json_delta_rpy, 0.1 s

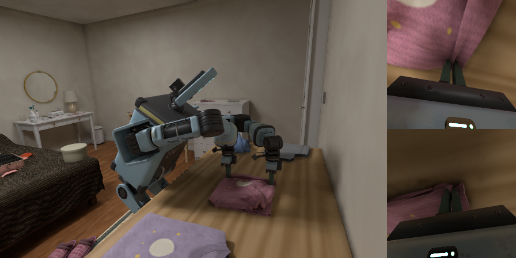R 381 90 800, 1 1 -100, 0 100 1, 5. L 605 85 801, 0 1 -100, -1 100 1, 6. Base. Camera 691 -963 1333, -42 87 -24, 90 43 -4

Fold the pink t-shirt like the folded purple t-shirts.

{"right": {"grip": 0.00}, "left": {"grip": 0.07}}
